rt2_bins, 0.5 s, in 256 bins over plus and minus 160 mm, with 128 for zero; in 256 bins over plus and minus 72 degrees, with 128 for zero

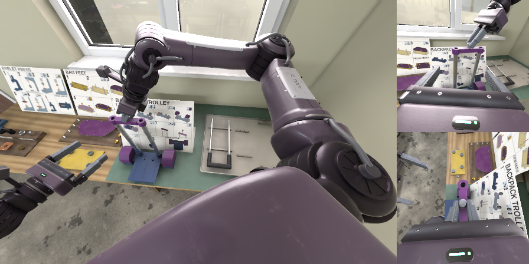R 535 28 352, 31 49 -82, 84 -53 0, 20. L 465 169 328, 58 -78 -22, -80 -60 0, 110. Base. Head -30 54. Camera 118 -35 710, 51 -30 -81, -50 -87 0

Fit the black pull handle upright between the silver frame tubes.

0 128 127 131 128 128 128 178 128 128 128 128 128 128 0 128 128 128 128 128
